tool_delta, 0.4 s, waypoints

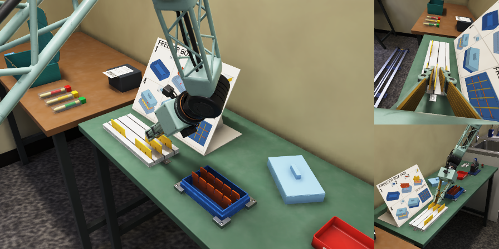R -108 609 900, -47 69 55, 77 1 64, 18. Base. Camera 688, 0 54 84, 100 0 0

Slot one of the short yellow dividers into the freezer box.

R494501515499499499500 B500500500
